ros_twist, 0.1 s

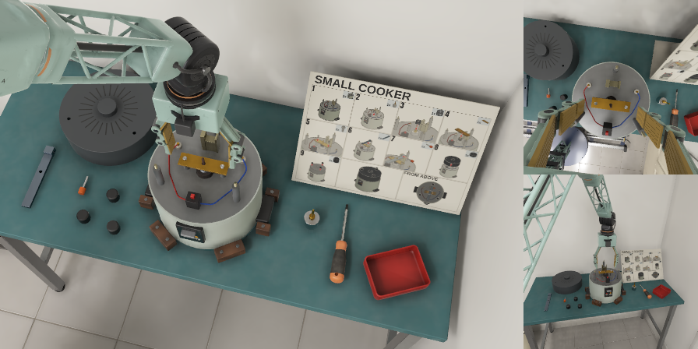R 728 -414 1002, 0 0 -100, 0 -100 0, 126. Base. Camera 168 -679 2141, 43 10 -90, 24 -97 0

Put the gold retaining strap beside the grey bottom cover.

twist: {linear: {x: 0.004, y: -0.002, z: -0.124}, angular: {x: 0.00, y: 0.00, z: 0.00}}
gripper: {position: 0.126}
cmd_vel: {linear: {x: 0.000, y: 0.000}, angular: {z: 0.00}}
